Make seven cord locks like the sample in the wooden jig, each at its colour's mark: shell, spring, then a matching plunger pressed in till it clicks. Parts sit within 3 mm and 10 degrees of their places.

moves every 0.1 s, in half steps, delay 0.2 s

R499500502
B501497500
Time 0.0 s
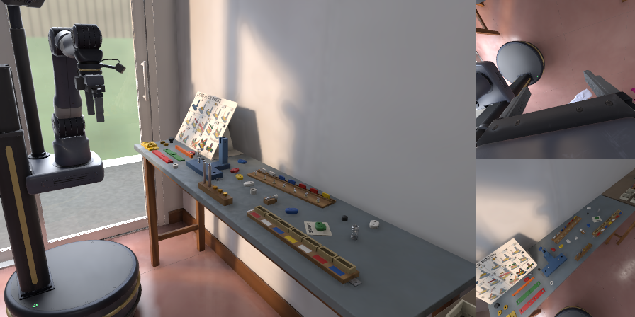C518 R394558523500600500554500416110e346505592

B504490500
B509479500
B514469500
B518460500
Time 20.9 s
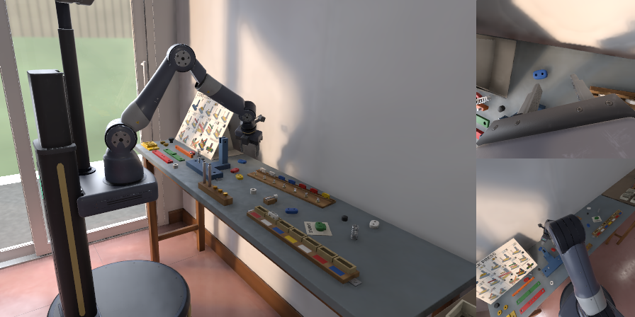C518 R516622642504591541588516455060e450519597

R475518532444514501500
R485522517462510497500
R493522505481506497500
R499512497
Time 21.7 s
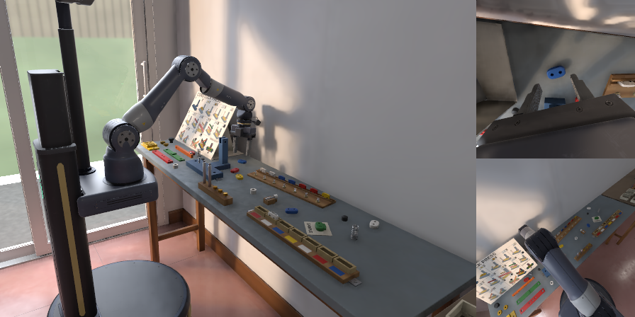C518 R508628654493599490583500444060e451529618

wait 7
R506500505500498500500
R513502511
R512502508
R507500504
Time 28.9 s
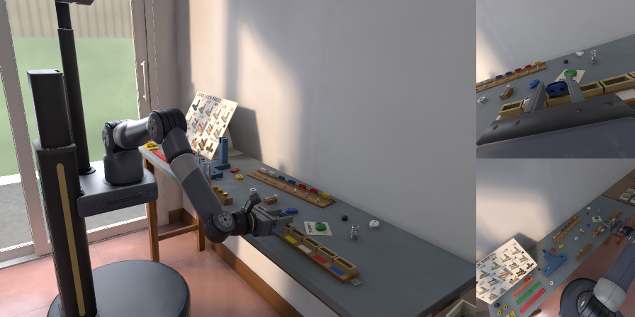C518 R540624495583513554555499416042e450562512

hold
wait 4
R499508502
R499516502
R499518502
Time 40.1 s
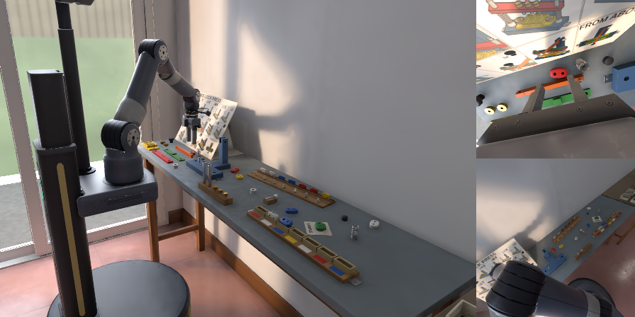C518 R447625685495600497549500413048e418515627

R501514498499506502500
R499504497500502500500
hold
hold
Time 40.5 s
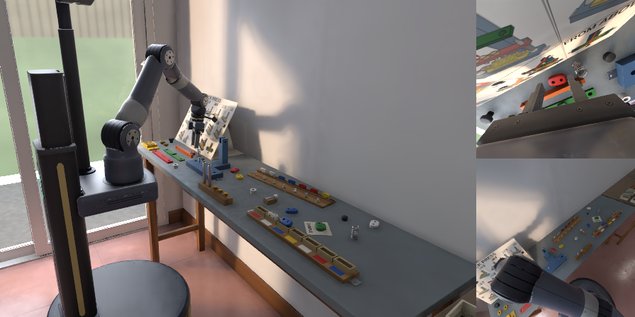C518 R449629685489599495536499407048e423519631

hold
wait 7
R497524496
R497546496500498500500
R497544496
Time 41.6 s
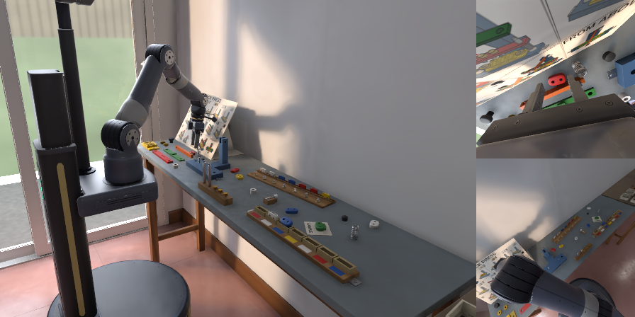C518 R449630685489599495535499407048e423519630

R499528497
R499516497
R499508497503498499500
R499504497
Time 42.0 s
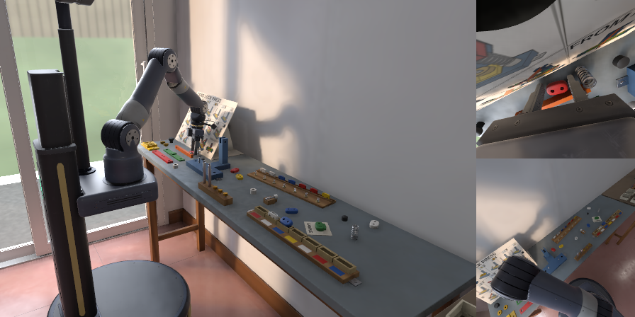C518 R449639685489599495536499407048e425523634

hold
R499504497497500501500
R499504497497500501492
hold
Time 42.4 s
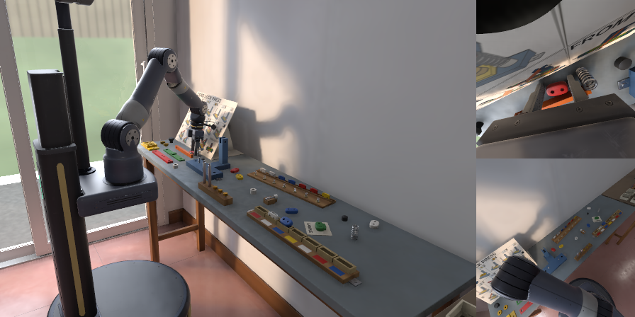C518 R449639685489599496537500407048e425523634

hold
hold
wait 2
R500486496
R498466490499500502500
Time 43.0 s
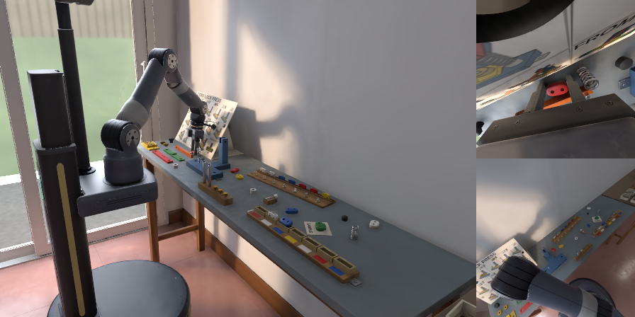C518 R449639685489599496537500407042e425523634

R492436467505498512500
R485418435510496521500
R495422411515496523500
R509434395519496525500
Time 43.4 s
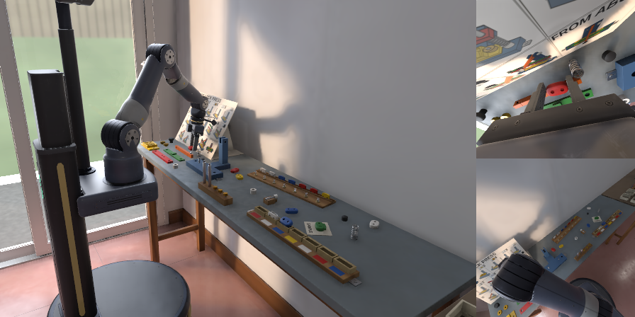C518 R448629680483599498538504408042e424519629

R520448387522496522500
R529458383526496520500
R532466384529498514500
R537470384530500511500
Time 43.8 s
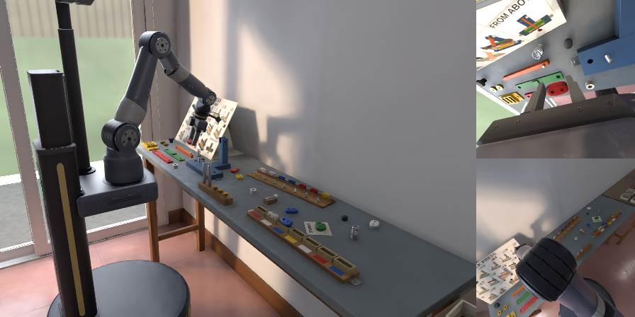C518 R450616657467594512539525411042e423507609

R540476383532500507500
R542480383532500502500
R544484383535502497500
R546486384535504493500
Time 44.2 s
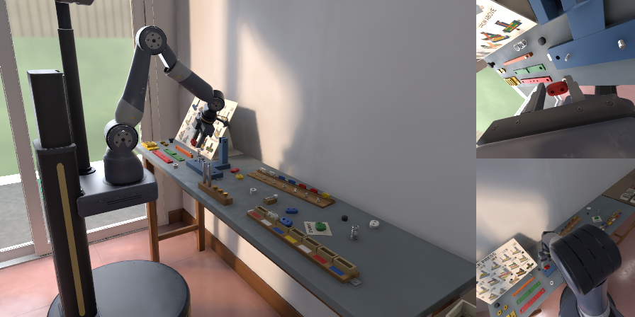C518 R458610632461585534537548421042e424503592

R548488383534504490500
R550490384534506485500
R553494383534508481500
R552496385533508478500
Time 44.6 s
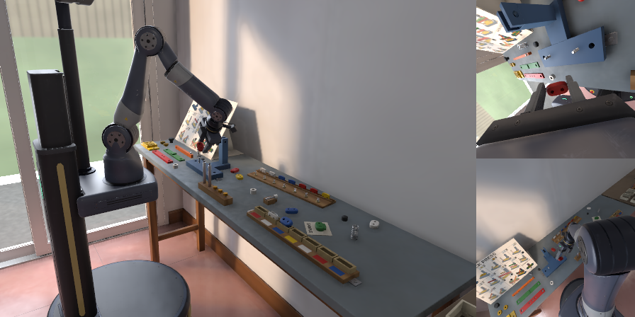C518 R468607607467575557538566435042e427503579

R554498386530510475500
R555500389528512471500
R555502389526514466500
R557504388525518463500
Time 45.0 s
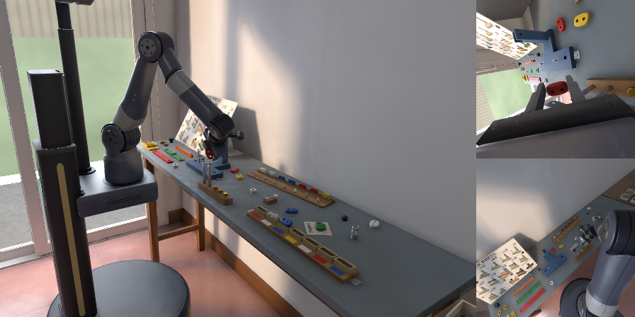C518 R479606582484563576546572449042e434508563

R558506391520520459500
R560510391517522457500
R561512394514524453500
R563514395509526451500
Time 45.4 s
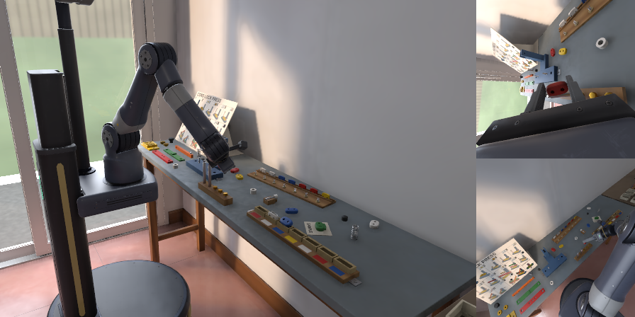C518 R492607558512550586561565454042e439516545

R566518399503530448500
R569522400498534445500
R575530407491540442500
R576538422485544444500
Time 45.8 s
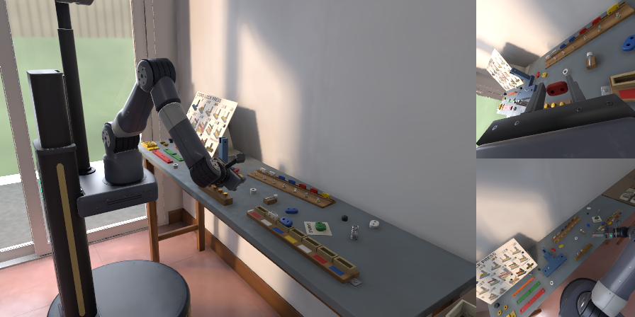C518 R506610535545534583571542444042e440527530

R570548448481544448500
R559552475478538458500
R536546495486524475500
R513534502
